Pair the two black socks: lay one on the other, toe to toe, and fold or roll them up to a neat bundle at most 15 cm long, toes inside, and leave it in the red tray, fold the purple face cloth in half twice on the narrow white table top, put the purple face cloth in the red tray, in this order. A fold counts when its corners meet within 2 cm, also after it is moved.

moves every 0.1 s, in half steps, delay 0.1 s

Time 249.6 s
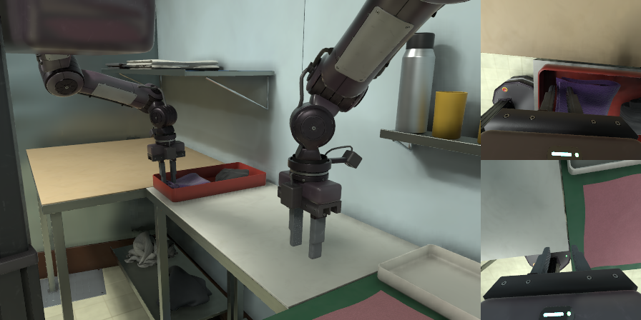C513 R527576400499600500548500413042e543472336 L439591547503600502585497553022e384503496

L507468496511500483528
L511468491512500481500
L515470487512500481500e460502475
L515478487508500486500
L513486490505500491500
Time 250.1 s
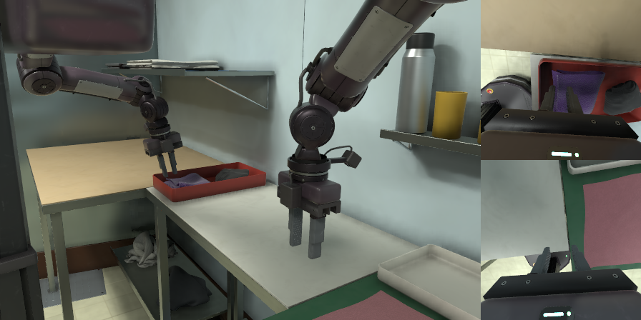C513 R527576400500600500548500413042e543472336 L442584546518598511583479552022e372503491

L506492494503500494500
hold
hold
hold
hold
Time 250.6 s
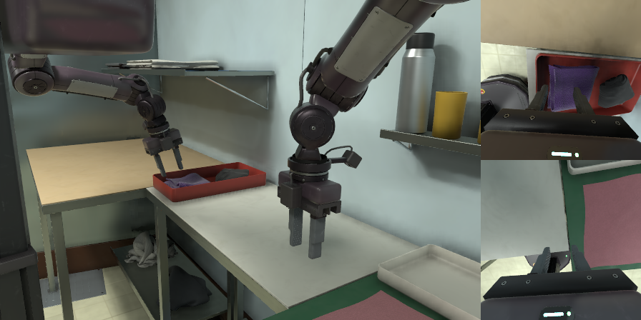C513 R527576400500600500548500413042e543472336 L444582545522597513582474551050e369502489

hold
L497502503500500503460
L496506507499500504460
L495510511496500507460
L495514514495500509500
L495518514495500509500
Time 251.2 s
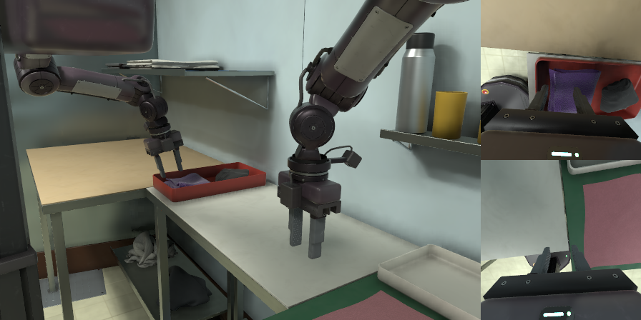C513 R527576400500600500548500413042e543472336 L443584547518598511583479552045e372503491

L492520511495500509463
L493520507496500507500
L494520503496500507500
L494518500
L496516499
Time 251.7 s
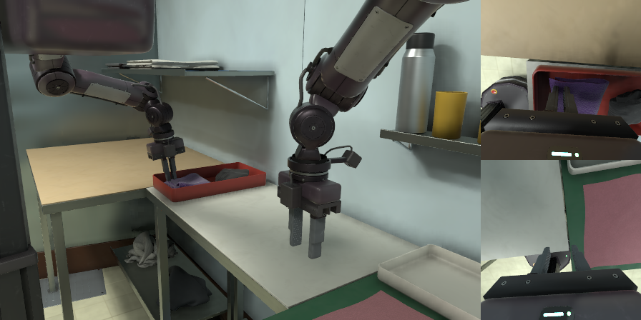C513 R527576400500600500548500413042e543472336 L441590550511599506584487553003e380503494

L496512499
L497506497
hold
hold
L499496499
L499490499
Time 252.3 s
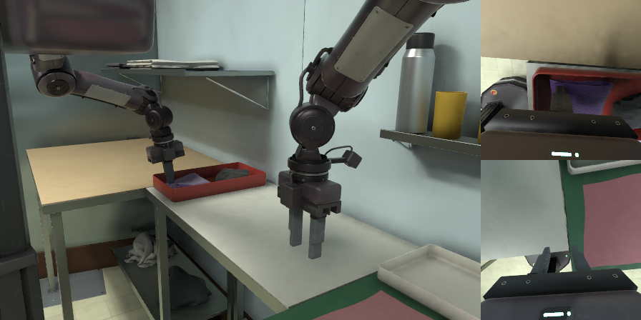C513 R527576400500600500548500412042e543472336 L441592550511599507584487553000e380504494

L498480496501500499500
L501472493504500496540
L504468490505500491540
L504468487507500490540
L507472484507500490540
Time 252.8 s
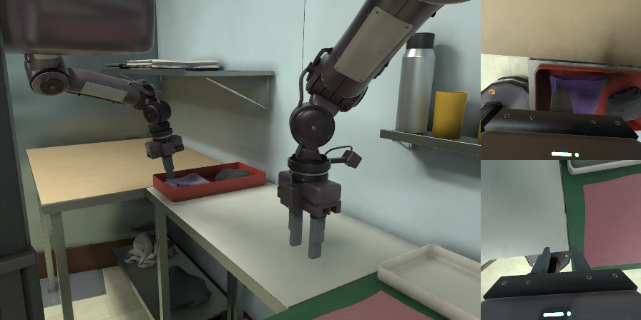C513 R527576400499600500548500413042e543472336 L441587549514599509583483552000e376503493

L509478481504500490540
L510486484504500493540
L505492489504500496500
hold
L500498497
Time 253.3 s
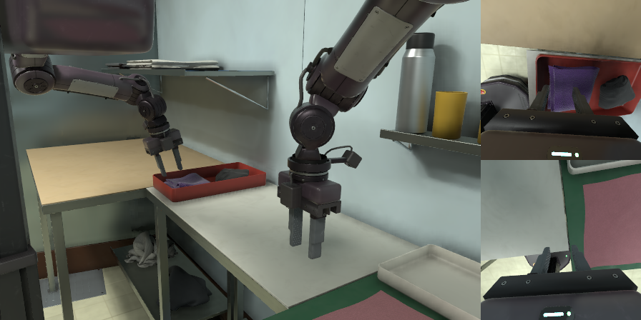C513 R527576400499600500548500413042e543472336 L444582545521597514582475551050e369502490

hold
hold
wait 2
L496488493501500496510
L491474486504500493500
L484458476505500491500e456488477
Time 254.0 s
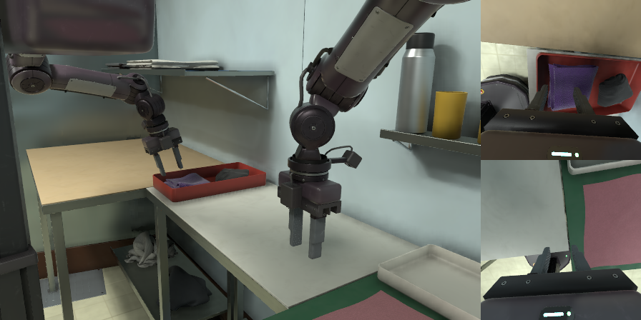C513 R527576400499600500548500413042e543472336 L443580544523596515581472551050e368502489

L477450464507500487500e441480466
L472450454508500486500e433472458
L471452450510502487500e434470451
L472460451510502487500
L476468455507500487500
